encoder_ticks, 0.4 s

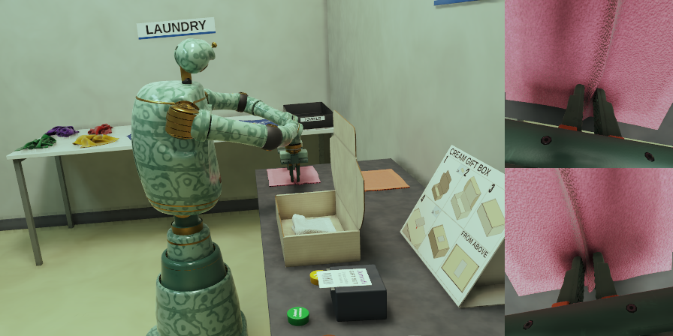R joints 78 -10 -91 63 104 -102 16, 456 106 16, 0 0 -100, 100 -1 0, 13. L joints 82 55 -95 103 104 -90 -14, 459 286 16, 0 -1 -100, -100 1 0, 13. Torso joints 338. Base. Camera 269 -1857 638, 1 96 -27, 100 -3 -8
2941,1934,1017,2760,3235,891,2227,13,2977,2674,972,3217,3232,1029,1884,13,338,0,0,2048

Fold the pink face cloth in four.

2937,1934,1017,2754,3230,895,2221,6,2972,2672,973,3208,3234,1034,1874,6,338,0,0,2048
